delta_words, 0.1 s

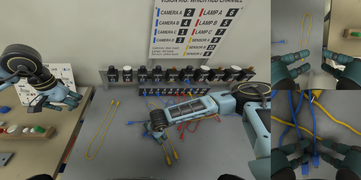R 113 580 182, 7 100 5, 61 0 -80, 25, tips 19 -21 109, 19 21 109, -19 20 108, -19 -21 108. L -287 339 213, 0 100 -1, -100 0 0, 25, tips 19 21 109, 19 -21 109, -19 -21 109, -19 21 109. Base. Head 0 47. Camera 574, 0 73 68, 100 0 0

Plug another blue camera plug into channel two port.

R down 2 tipaway 0 close 10t500505500i500495500m500496501r500504501 L right 0 open 1t500500500i500500500m500500500r500500499 B500500500
